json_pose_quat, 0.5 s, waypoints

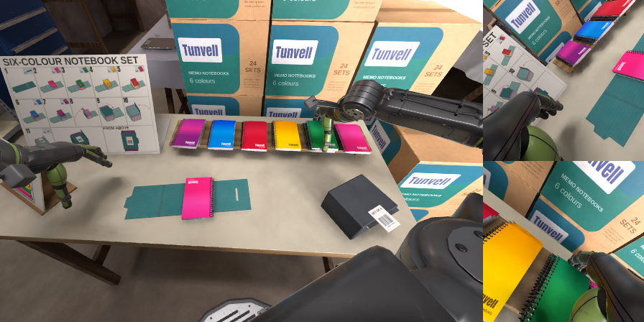R 437 -482 874, 2 0 -100, 87 -49 2, 96, tips 16 -23 117, 21 118 117, 4 118 119, -12 117 116, -28 108 100. L 501 156 926, 1 -2 -100, -71 70 -2, 96, tips 15 12 123, 21 -106 124, 4 -106 125, -13 -107 122, -28 -104 102. Base. Camera 92 -36 1321, 59 -29 -75, -44 -90 0
{"right": {"position": [0.437, -0.482, 0.874], "rotation": [0.006, 0.864, 0.504, 0.008], "gripper": 0.096, "thumb": [0.016, -0.023, 0.117], "index": [0.021, 0.118, 0.117], "middle": [0.004, 0.118, 0.119], "ring": [-0.012, 0.117, 0.116], "little": [-0.028, 0.108, 0.100]}, "left": {"position": [0.501, 0.156, 0.926], "rotation": [0.001, -0.385, 0.923, -0.010], "gripper": 0.096, "thumb": [0.015, 0.012, 0.123], "index": [0.021, -0.106, 0.124], "middle": [0.004, -0.106, 0.125], "ring": [-0.013, -0.107, 0.122], "little": [-0.028, -0.104, 0.102]}, "base": [0.000, 0.000, 0.000]}

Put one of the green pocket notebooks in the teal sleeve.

{"right": {"position": [0.431, -0.379, 0.914], "rotation": [0.010, 0.864, 0.504, 0.012], "thumb": [0.013, -0.018, 0.118], "index": [0.021, 0.107, 0.121], "middle": [0.004, 0.111, 0.121], "ring": [-0.012, 0.111, 0.118]}, "left": {"rotation": [0.001, -0.385, 0.923, -0.011]}, "base": [0.000, 0.000, 0.001]}
